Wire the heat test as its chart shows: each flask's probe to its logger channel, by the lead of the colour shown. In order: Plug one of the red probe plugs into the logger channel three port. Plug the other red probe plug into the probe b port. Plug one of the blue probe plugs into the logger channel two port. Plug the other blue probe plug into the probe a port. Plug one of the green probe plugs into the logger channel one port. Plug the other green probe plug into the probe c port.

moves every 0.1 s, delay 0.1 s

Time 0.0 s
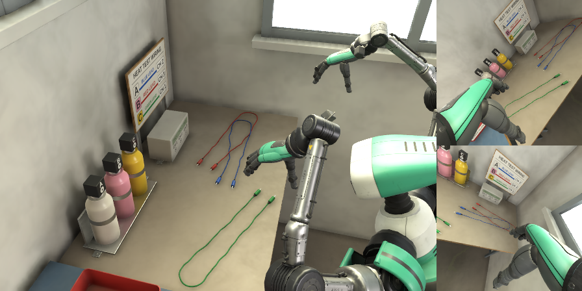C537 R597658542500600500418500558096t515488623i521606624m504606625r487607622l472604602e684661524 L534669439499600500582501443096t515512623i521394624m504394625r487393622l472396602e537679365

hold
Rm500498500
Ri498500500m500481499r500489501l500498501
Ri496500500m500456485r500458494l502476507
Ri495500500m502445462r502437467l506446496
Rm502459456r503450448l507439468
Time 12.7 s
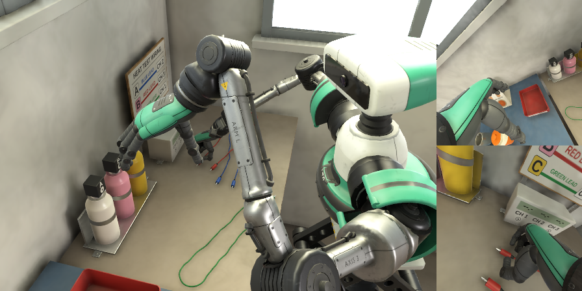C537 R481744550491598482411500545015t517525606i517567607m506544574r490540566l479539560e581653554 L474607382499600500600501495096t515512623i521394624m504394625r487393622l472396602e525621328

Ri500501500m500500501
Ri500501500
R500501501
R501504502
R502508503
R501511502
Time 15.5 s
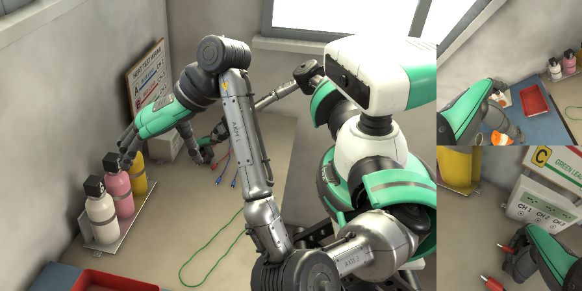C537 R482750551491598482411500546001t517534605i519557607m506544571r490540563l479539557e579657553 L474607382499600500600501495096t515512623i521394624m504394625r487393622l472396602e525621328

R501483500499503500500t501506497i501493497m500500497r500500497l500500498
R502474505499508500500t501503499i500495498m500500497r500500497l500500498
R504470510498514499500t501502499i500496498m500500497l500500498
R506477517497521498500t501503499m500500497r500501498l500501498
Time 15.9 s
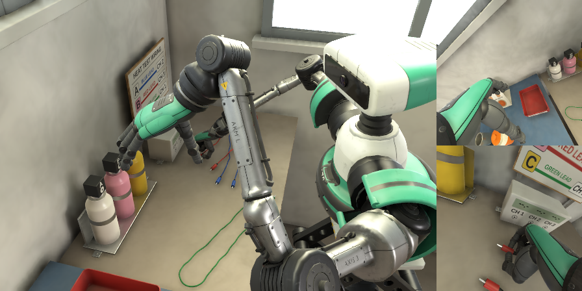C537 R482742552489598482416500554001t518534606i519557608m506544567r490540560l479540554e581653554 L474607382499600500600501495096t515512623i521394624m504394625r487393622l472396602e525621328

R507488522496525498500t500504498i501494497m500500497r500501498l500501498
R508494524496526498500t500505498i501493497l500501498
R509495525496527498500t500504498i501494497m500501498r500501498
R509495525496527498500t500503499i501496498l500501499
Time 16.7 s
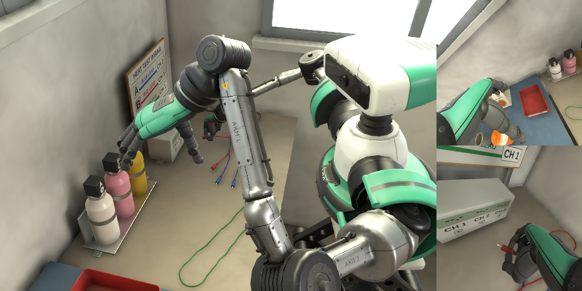C537 R489734572480596483478513597002t517534606i518557608m506545563r490542556l478542551e583649554 L474607382499600500600501495096t515512623i521394624m504394625r487393622l472396602e525621328

R507497523496526498500t501503499i501496498
R503508519497524498500
R499519514498520498500t500504498i501495497
R497522508498514499500
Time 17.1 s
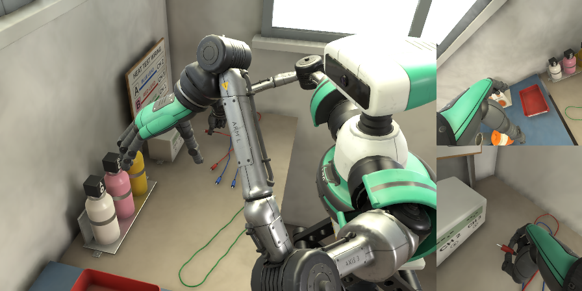C537 R491736581476596485515519597002t518534606i519557608m506545563r490543556l478542551e579653553 L474607382499600500600501495096t515512623i521394624m504394625r487393622l472396602e525621328

R496519503499509500500i501494497
R498511501i500495498
Rt500503498i500496498
Ri501496498
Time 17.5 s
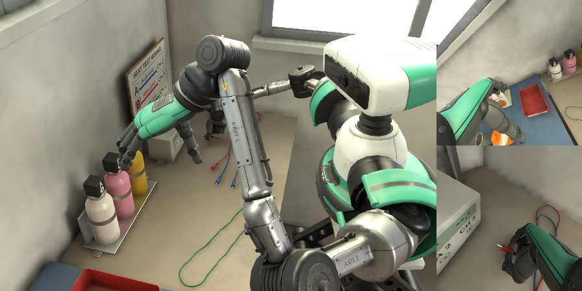C537 R490743582475596486526520594002t517534606i518557608m506545563r490543556l478542551e574660551 L474608382499600500600501495096t515512623i521394624m504394625r487393622l472396602e525621328

hold
hold
hold
hold
hold
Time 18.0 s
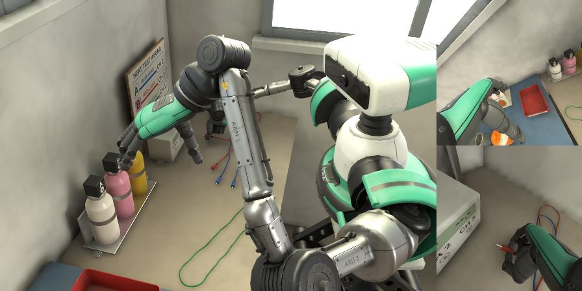C537 R490743582475596486526520595002t517534606i519557608m506545563r490543556l478542551e575660551 L474607382499600500600501495096t515512623i521394624m504394625r487393622l472396602e525621328

R488500503500501499500
R475500507500502499500e475514489
R470500509i501495497
R471500509500501499500t501504498i501494497
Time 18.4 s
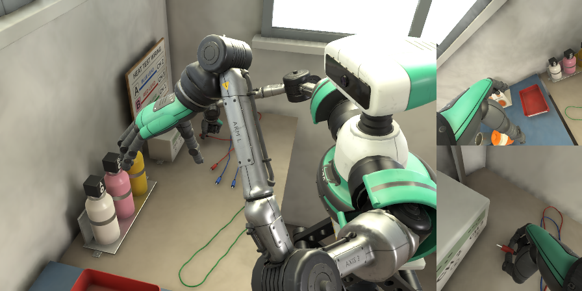C537 R484743584476596486528520594002t517534606i519557608m506545563r490543556l478542551e569664549 L474607382499600500600501495096t515512623i521394624m504394625r487393622l472396602e525621328

R477500507t501505498i501493496
R484499504t501506497
R492499502t500505498
Rt500504498i501495497
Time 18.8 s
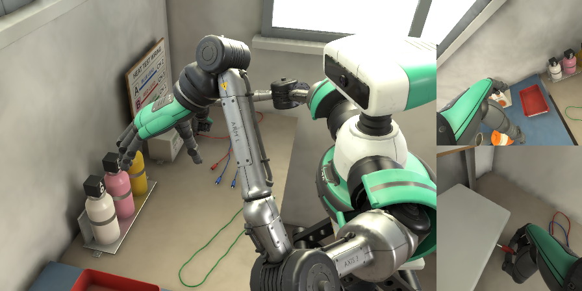C537 R475743587477596486528521594001t518534606i518557608m506545563r490543556l478542551e558668543 L474607382499600500600501495096t515512623i521394624m504394625r487393622l472396602e525621328

Rt500503499i501496498
hold
hold
R500499500
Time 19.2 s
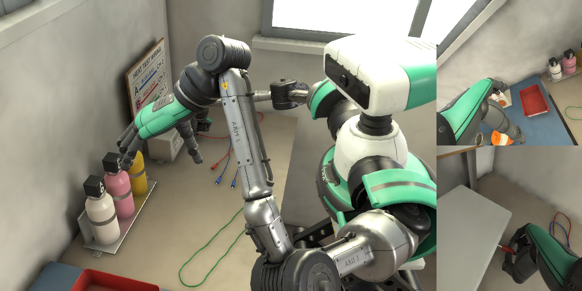C537 R475743587477596486528520594002t517534606i519557608m506545563r490543556l478542551e557668543 L474607382499600500600501495096t515512623i521394624m504394625r487393622l472396602e525621328

R499499500
R497499501
R496499501
R495499501
R495499501
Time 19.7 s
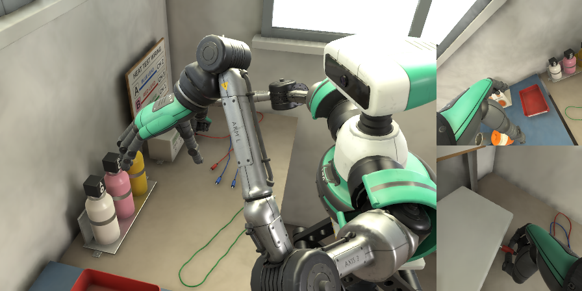C537 R474743587477596486528520594002t517534606i519557608m506545563r490543556l478542551e556668542 L474607382499600500600501495096t515512623i521394624m504394625r487393622l472396602e525621328

R495499501
R495499501i501495497
R496500500t502504498i501494497
R496500500501500501500t502505497i501493496
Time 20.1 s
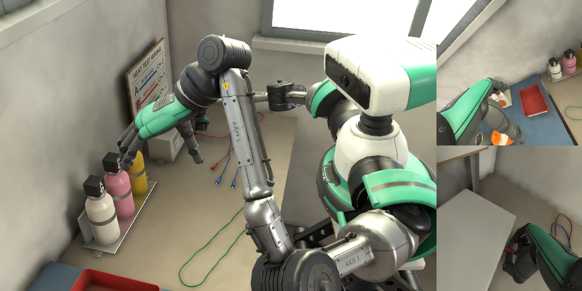C537 R473743588477596486529520594002t516534606i519557608m506545563r490543556l478542551e554669540 L474607382499600500600501495096t515512623i521394624m504394625r487393622l472396602e525621328

Rt502506497
R497499499500500500500t502507497i501492496
Rt502508496i502491495
hold
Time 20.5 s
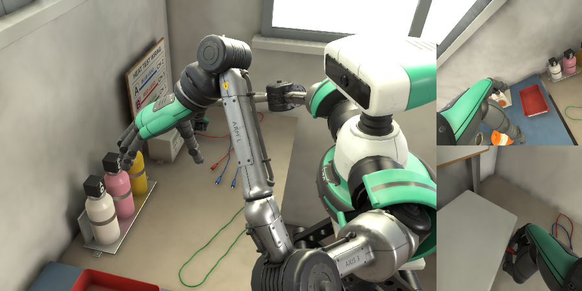C537 R472743588476596487529520594001t516535606i518557608m506545563r490543556l478542551e553669540 L474607382499600500600501495096t515512623i521394624m504394625r487393622l472396602e525621328

R499500500t502509496i502490495
R497500500t503514493i503485491
R494499501t503517491i503483489
R491499501t504518491i504483489
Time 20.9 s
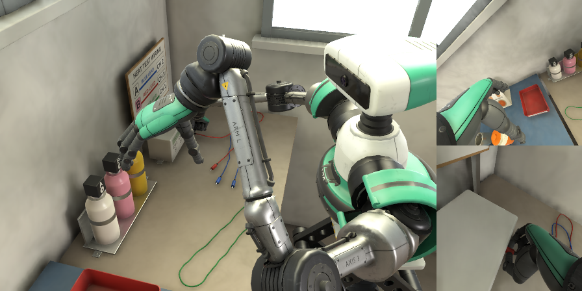C537 R472743588477596487529520594001t516535605i519556607m506545563r490543556l478542551e553669540 L474607382499600500600501495096t515512623i521394624m504394625r487393622l472396602e525621328

R489499500
R488499500
R487499500t506517490
R487499499
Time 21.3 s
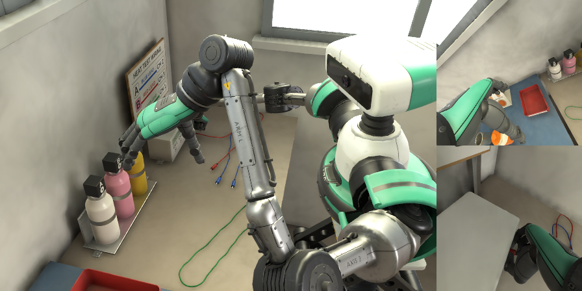C537 R471743589477596487529520594000t513536605i519556608m506545563r490543556l478542551e550669538 L475607382499600500600501495096t515512623i521394624m504394625r487393622l472396602e525621328

R488499499
R488499498
hold
R489499497
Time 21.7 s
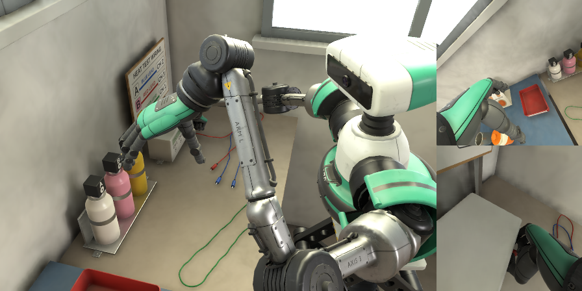C537 R470743589477596487530519594000t511536605i519556608m506545563r490543556l478542551e548669537 L475607382499600500600501495096t515512623i521394624m504394625r487393622l472396602e525621328

hold
hold
R489498496
R488498495
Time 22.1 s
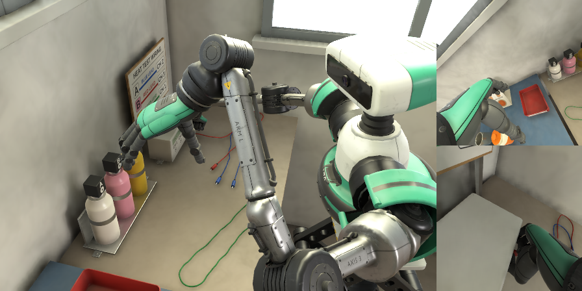C537 R470743589477596487530519594000t511536605i519556608m506545563r490543556l478542551e548669537 L475607382499600500600501495096t515512623i521394624m504394625r487393622l472396602e525621328

R489500496
R490501497
R493502498
R494502501
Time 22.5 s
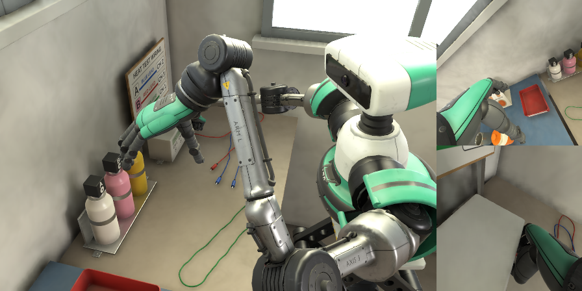C537 R468743588477596487530520594000t513536605i518557608m506545563r490543556l478542551e547669536 L475607382499600500600501495096t515512623i521394624m504394625r487393622l472396602e525620328

R494501503
R495501504
R494499503
R494498501
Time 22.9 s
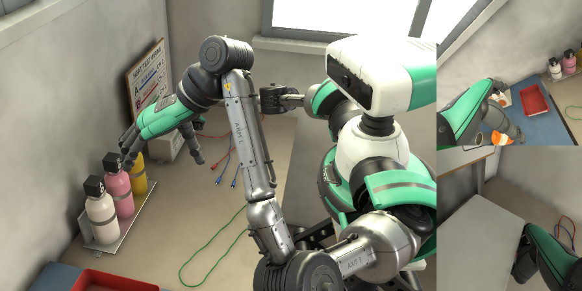C537 R468743589477596487529520594000t513536605i519556608m506545563r490543556l478542551e546669535 L475607381499600500600501495096t515512623i521394624m504394625r487393622l472396602e525621328

R494498499
R493498498
R493498498
hold
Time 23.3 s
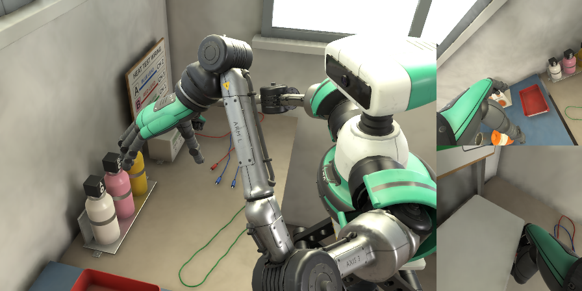C537 R468743589477596487529520594000t513536605i518556608m506545563r490543556l478542551e547669536 L475607382499600500600501495096t515512623i521394624m504394625r487393622l472396602e525621328

hold
R497499498
R501499497
R502500496
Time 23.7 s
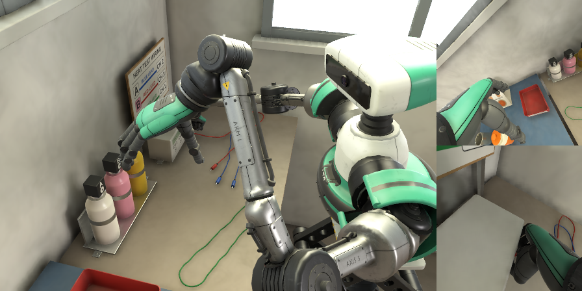C537 R469743588476596487529520594000t514536605i518556608m506545563r490543556l478542551e548669536 L475607382499600500600501495096t515512623i521394624m504394625r487393622l472396602e525620328

R502500496
hold
hold
hold
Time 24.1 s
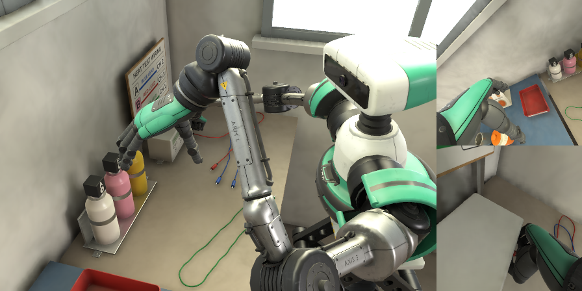C537 R469743588476596487529520594000t516536605i518557608m506545563r490543556l478542551e550669538 L474607382499600500600501495096t515512623i521394624m504394625r487393622l472396602e525621328

Rt502509496i502490495
R499499498t499500500i500499500
Rt500499500i500501500
Rt501498500i500501499
Rt501497501i500501499
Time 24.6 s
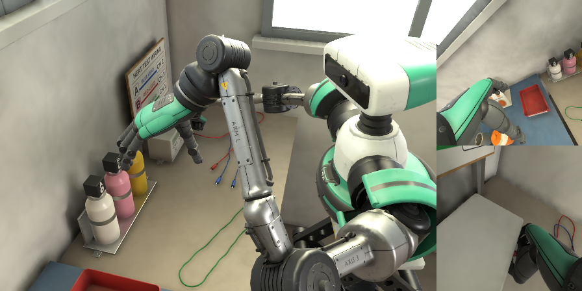C537 R469742588477596487529520594002t515535605i518559609m506545563r490543556l478542551e549669538 L474607382499600500600501495096t515512623i521394624m504394625r487393622l472396602e525621328

R501499499t500497500i500501499
R502497499t500492501i499509499m500499504r500499502l501498502
R505495499t501494501i499510499m500498507r500498506l501498503
R510491499t501496500i499507499m500498507l501498506
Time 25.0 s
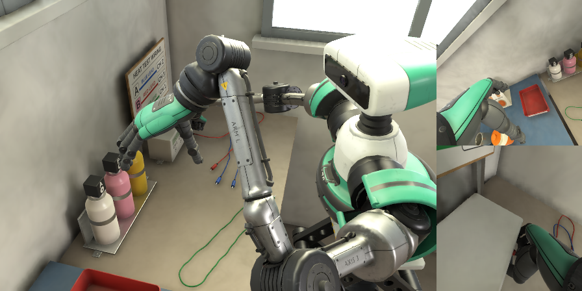C537 R469742588477596487529520594008t516530606i518562608m506544564r490542557l478541551e550669538 L474607382499600500600501495096t515512623i521394624m504394625r487393622l472396602e525621328

R515487499t501499500i500501500m500500506
R524481495500497500500m500501504r500500502l500499503
R530477488501492501500m500501503r500500502l500500502
R527484478502483501500i500499500r500500502l500500502
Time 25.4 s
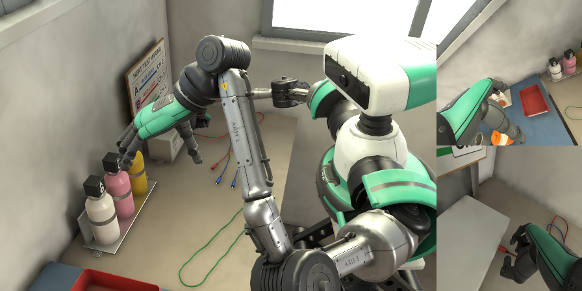C537 R475737586477596487527519594015t517526606i517569608m506543572r490540562l479539557e560666545 L474608382500600500600500495096t515512623i521394624m504394625r487393622l472396602e525621328

R520494469502476501500m500500501r500500502
R516500465503472501500r500500502
R514502464503471501500
R514502464503471502500
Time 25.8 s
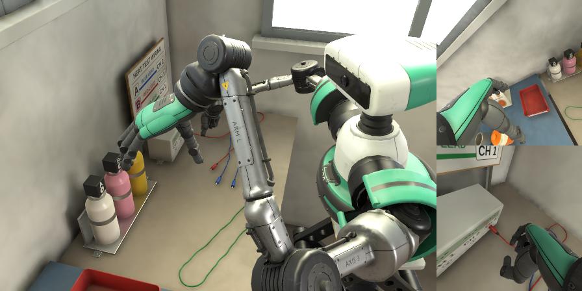C537 R485732575479597485496514599014t517526606i517568608m506543574r490540565l478539559e577655553 L474607382499600500600501495096t515512623i521394624m504394625r487393622l472396602e525621328

R514502465503472502500
R514502465503472502500
R514501465503472502500
R514501465503472502500
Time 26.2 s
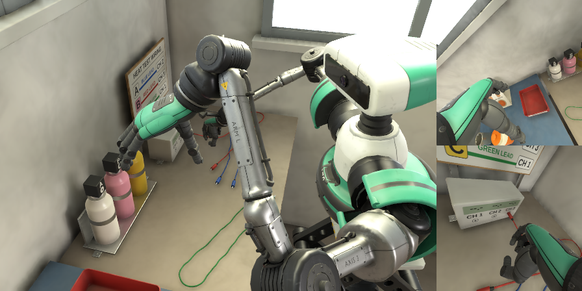C537 R490733560483597483456508589014t517526606i517568608m506543574r490540566l478539559e585645555 L474607382499600500600501495096t515512623i521394624m504394625r487393622l472396602e525621328

R513503466503473502500
R512512472503475501500
R509520479503479501500
R505524487501487501500
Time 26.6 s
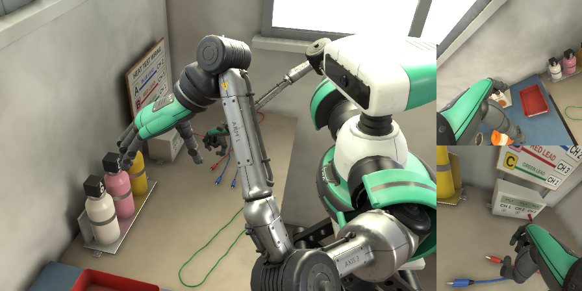C537 R495735546488598483424502565014t517526606i517568608m506543574r490540566l478539559e588639555 L474607382499600500600501495096t515512623i521394624m504394625r487393622l472396602e525620328

R501520495500493501500
R500512499
hold
hold
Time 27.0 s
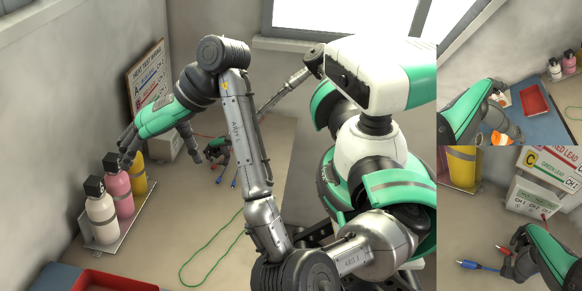C537 R497744542489598483416500554014t517526606i517568608m506543574r490540566l478539559e587644555 L474607382499600500600501495096t515512623i521394624m504394625r487393622l472396602e525621328

hold
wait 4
R500500500
R499504501501501500500
R497508502501502500500
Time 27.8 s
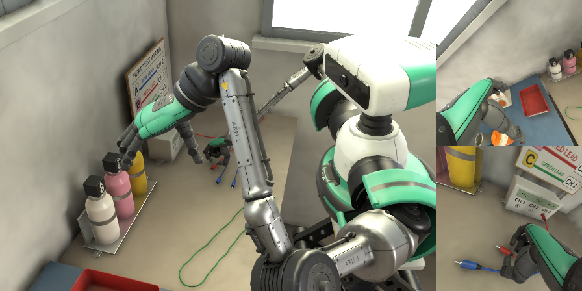C537 R497744542489598483416500555014t517526606i517568608m506543574r490540566l478539559e587644555 L474607382499600500600501495096t515512623i521394624m504394625r487393622l472396602e525621328

R497511503500502500500
R498512502
R500510500
R500507500
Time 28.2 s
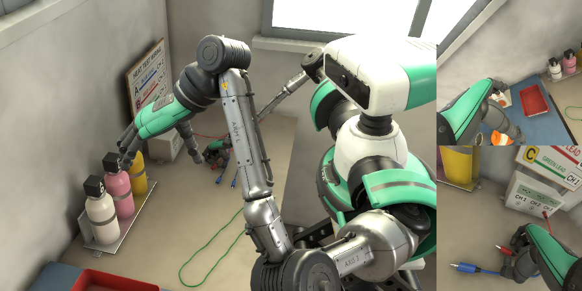C537 R495748543489598483417500556014t517526606i517568608m506543574r490540566l478539559e586648555 L474607382499600500600501495096t515512623i521394624m504394625r487393622l472396602e525621328

R500504500
hold
hold
hold
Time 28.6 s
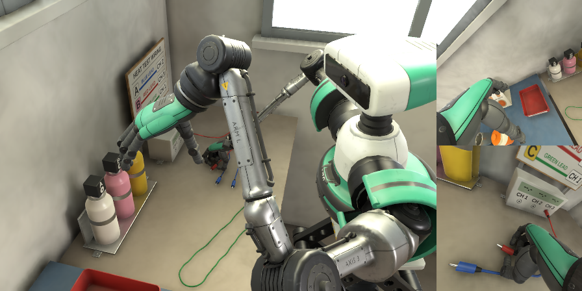C537 R495750543489598483418500557014t517526606i517568607m506543574r490540566l478539559e585649554 L474607382499600500600501495096t515512623i521394624m504394625r487393622l472396602e525621328

Rt501505500i501495500
R500501499
hold
Ri500495500
hold
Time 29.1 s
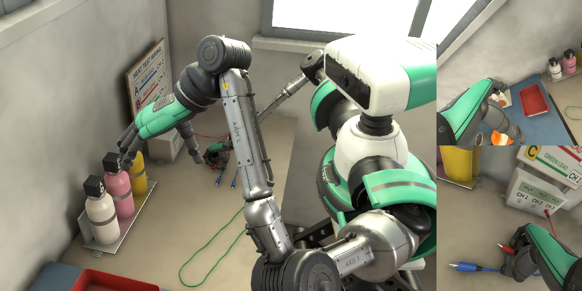C537 R496750543489598483418500557009t517529606i518563607m506543574r490540566l478539559e585649554 L474607382499600500600501495096t515512623i521394624m504394625r487393622l472396602e525621328

Rt500502500i500495500
Rt500503500i501495500
Rt500504500
Rt500502500i500500501
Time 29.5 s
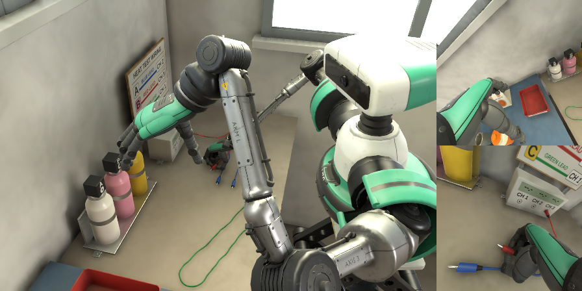C537 R495750543489598483418500557004t518531606i518558608m506543574r490540566l478539559e585649554 L474607382499600500600501495096t515512623i521394624m504394625r487393622l472396602e525621328

Rt500503498i500497498m500500499
Rt501507497i501493496m500500497r500500497l501500498
Rt501509496i502490495
Rm500500497r500500497l501501497
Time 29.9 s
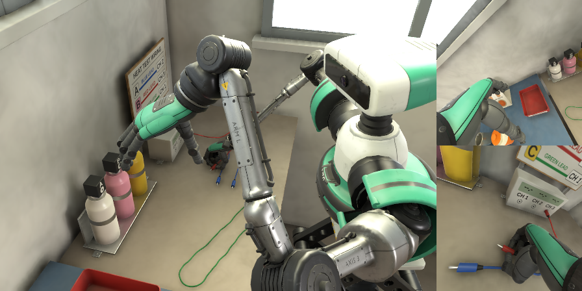C537 R495750543489598484418500557001t518534606i519557607m506544573r490540565l479539559e585649554 L474607382499600500600501495096t515512623i521394624m504394625r487393622l472396602e525621328

R501499500t500509496m500500497r500500497
R500491500500501500500m500500497l501500498
R499481499498503499500t501508496i501492496m500500497r500500497l500500498
R495469494496506499500t501505498i500494498m500500497l500500498
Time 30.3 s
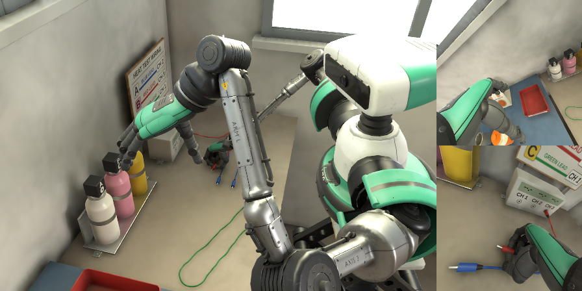C537 R495749543489598484418500557001t517534606i520556608m506544569r490540561l479540556e585648554 L474607382499600500600501495096t515512623i521394624m504394625r487393622l472396602e525621328

R490462486493510498500t501504498i500495498m500500497r500501497l500500498
R483462475490513496500m500500497l500501498
R476465466488516495500t501505497i501493496r500501498l500501498
R473468461487517494500t501506497i501492496m500501498r500501498
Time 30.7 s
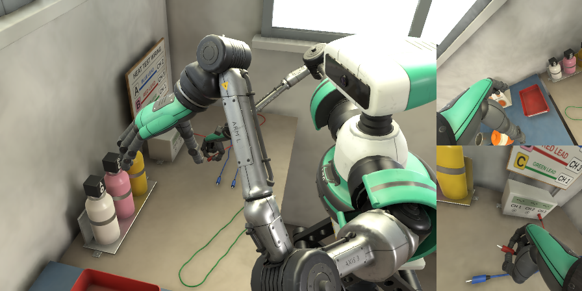C537 R491734537489596475427509568001t517534606i519557608m506544565r490541558l479540553e586644555 L474607382499600500600501495096t515512623i521394624m504394625r487393622l472396602e525620328

R472468460487517494500t501507496i501492495l500501499
R472468460487518495500t501508496i501491495m500501499r500501499
R473469460487518495500t501509495i502490494r500501499
R473471460487518495500
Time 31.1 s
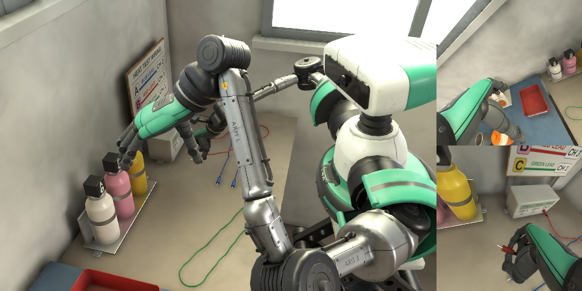C537 R479720519487591460448528581001t518534606i519556608m506545563r490542556l478542551e577656553 L474607382499600500600501495096t515512623i521394624m504394625r487393622l472396602e525621328

R472472459487519495500e458523480
R471475457486520494500t501509496
R471478456485520494500
R471481455485521495500
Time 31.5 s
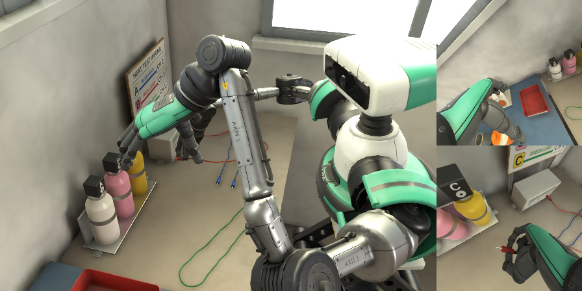C537 R467708501480582447475548584001t517535606i522556608m506545563r490543556l478542551e559666544 L474607382499600500600501495096t515512623i521394624m504394625r487393622l472396602e525621328

R472483456485521495500
R473485458485520495500
R476487463487518495500
R482490472490514496500
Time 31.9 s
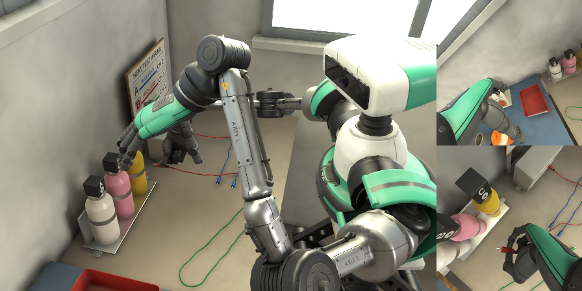C537 R454700482468571437504568573001t516535606i522556608m506545563r490543556l478542551e542672530 L474607382499600500600501495096t515512623i521394624m504394625r487393622l472396602e525621328

R488494481493509498500
R495497490t503509496i499491495
R499498497499501500500t503508496i498492495
Rt503505498i498495497
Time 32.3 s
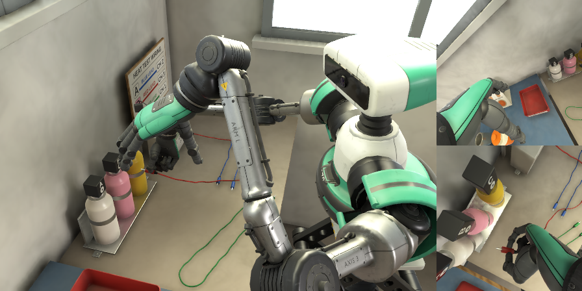C537 R448697473462565434517575564001t516535606i521556608m506545563r490543556l478542551e535673522 L474608382499600500600501495096t515512623i521394624m504394625r487393622l472396602e525621328

Rt503504498i500496498
Rt502504498
Rt501504498
Rm500500501
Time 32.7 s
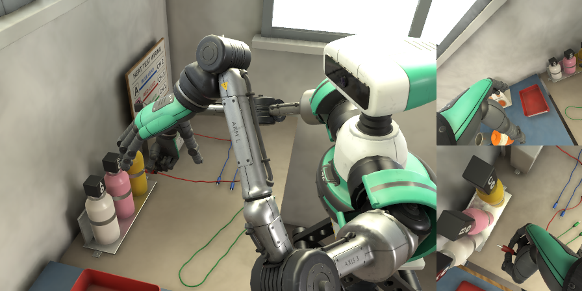C537 R448697473462565434517575564002t518534606i518557608m506545563r490543556l478542551e535672522 L474607382499600500600501495096t515512623i521394624m504394625r487393622l472396602e525621328

hold
hold
hold
hold
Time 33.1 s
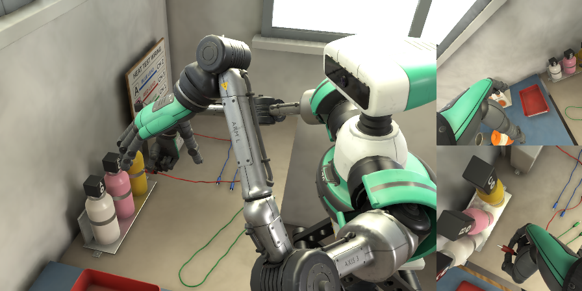C537 R448697473462565434517575564002t518534606i519557608m506545564r490543556l478542551e535672522 L474607382499600500600501495096t515512623i521394624m504394625r487393622l472396602e525621328

hold
hold
hold
hold
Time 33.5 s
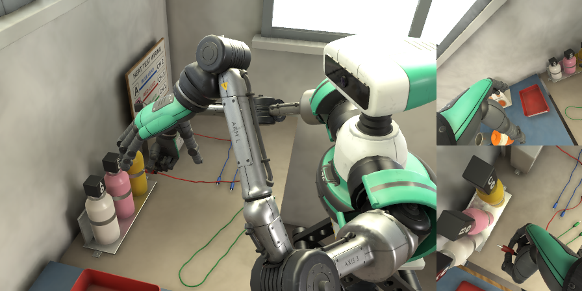C537 R448697473462565434517575564002t518534606i519557608m506545564r490543556l478542551e535672522 L474607382499600500600501495096t515512623i521394624m504394625r487393622l472396602e525621328

hold
hold
hold
hold
hold
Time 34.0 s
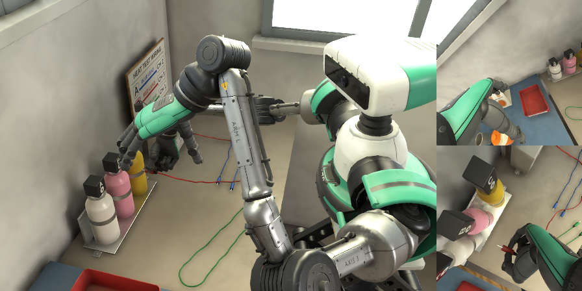C537 R448697473462565434517575564002t518534606i519557608m506545564r490543556l478542551e535672522 L474607382499600500600501495096t515512623i521394624m504394625r487393622l472396602e525621328

hold
hold
Rt500504498i501495498r500500501
R494500501500501500500
R483500505500502499500e490492493
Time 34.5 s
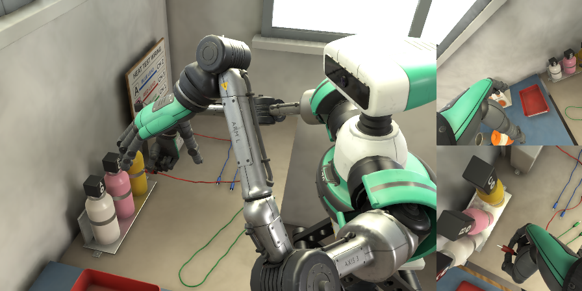C537 R448697473462565434517575564002t518534606i519557608m506545564r490543556l478542551e535672522 L474607382499600500600501495096t515512623i521394624m504394625r487393622l472396602e525621328

R473500507e485487487
R469500508499501499500t500505498i501494497
R472500507499501499500t500506497i501493496m500500499r499500499
R480500505i501492496
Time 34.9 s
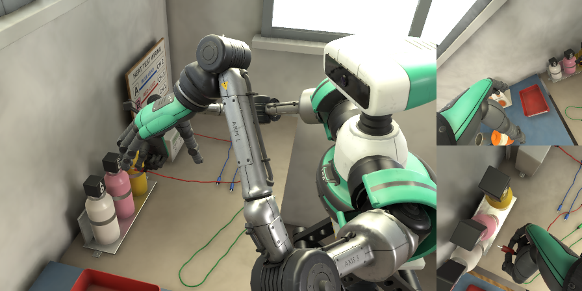C537 R438697476462565434520575563002t517534606i519557608m506545564r490543557l478542551e530668517 L474607382499600500600501495096t515512623i521394624m504394625r487393622l472396602e525620328

R487499503t501508496r500501499
Rt501507496
Rt501504498i501495498
hold
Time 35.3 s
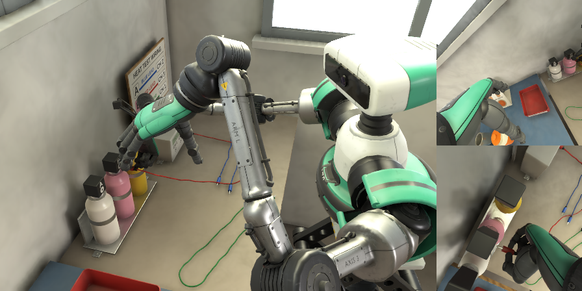C537 R432697477462565434521575563001t517534606i518556608m506545563r490543556l478542551e526665513 L474608382499600500600501495096t515512623i521394624m504394625r487393622l472396602e525620328

R500500501i501495497
hold
hold
hold
